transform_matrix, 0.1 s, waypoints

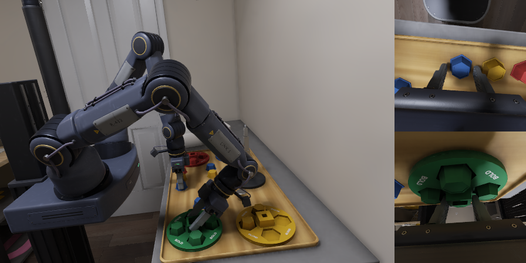R 379 -214 841, -71 -5 -71, 7 -100 0, 45. L 338 43 832, 0 0 -100, 0 100 0, 51. Base. Camera 406 -795 1289, 2 96 -29, 99 -6 -10
right matrix: 0.703 0.070 -0.708 0.379 0.051 -0.998 -0.047 -0.214 -0.709 -0.003 -0.705 0.841; gripper: 0.045
left matrix: -1.000 -0.001 -0.004 0.338 -0.001 1.000 0.003 0.043 0.004 0.003 -1.000 0.832; gripper: 0.051
base: 0.000 0.000 0.000

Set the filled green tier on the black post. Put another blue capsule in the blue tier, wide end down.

right matrix: 0.710 0.064 -0.701 0.379 0.045 -0.998 -0.046 -0.214 -0.703 0.001 -0.712 0.839
left matrix: -1.000 0.009 0.002 0.337 0.009 1.000 0.007 0.043 -0.001 0.007 -1.000 0.830
